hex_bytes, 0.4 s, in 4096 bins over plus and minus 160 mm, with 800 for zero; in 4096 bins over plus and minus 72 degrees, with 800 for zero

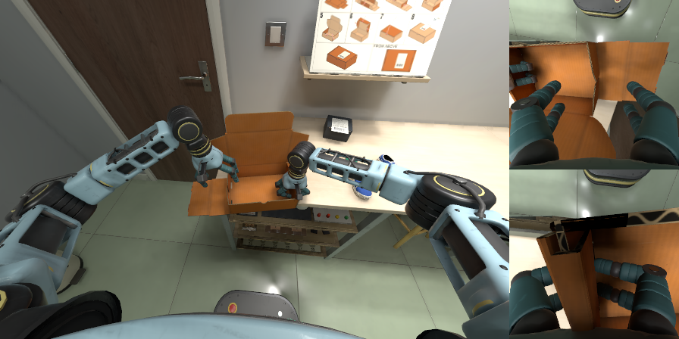R 140 581 362, 0 100 1, -100 0 -2, 4, tips 19 -14 107, 19 6 107, -19 9 107, -19 -11 108. L -113 444 343, 21 98 6, -98 21 -4, 90, tips 18 53 131, 19 -54 131, -19 -53 131, -19 54 131. Base. Camera 575, 0 76 65, 100 0 0

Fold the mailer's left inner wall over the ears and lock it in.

80380D7FC800800800FFF800800800800800800800800800800800800A54A7A787A5B8287BA5C88007A87F98008498068008547FB8007BC801800800800
